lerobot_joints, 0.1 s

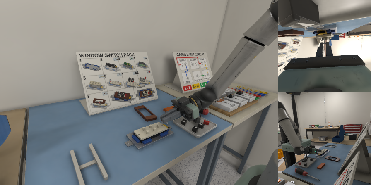R joints 59 53 24 118 47 62 23, 423 -60 58, 20 92 -34, -98 21 0, 8. Torso joints 556. Camera 91 307 346, 76 -54 -36, -56 -82 6
{"j1.pos": 59.1, "j2.pos": 52.7, "j3.pos": 24.4, "j4.pos": 117.9, "j5.pos": 47.0, "j6.pos": 61.9, "j7.pos": 22.9, "grip.pos": 8, "t1.pos": 555.9}

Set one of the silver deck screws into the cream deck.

{"j1.pos": 59.3, "j2.pos": 53.2, "j3.pos": 24.4, "j4.pos": 117.7, "j5.pos": 47.0, "j6.pos": 62.1, "j7.pos": 22.6, "grip.pos": 7, "t1.pos": 555.9}
